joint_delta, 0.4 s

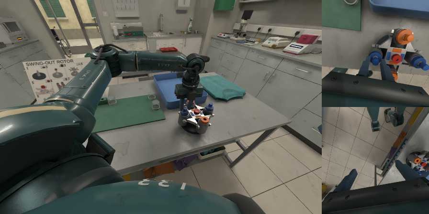R joints 137 46 -107 109 -54 97 -120, 371 -190 332, 0 0 -100, 0 100 0, 110. L joints 99 39 -98 94 -83 87 98, 489 177 142, -1 0 -100, 69 -73 0, 29. Torso joints 311. Base. Head 35 41. Camera 99 49 487, 62 43 -66, 57 -82 0

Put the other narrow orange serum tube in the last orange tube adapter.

L534597527546528555342500 B500500500 E500500
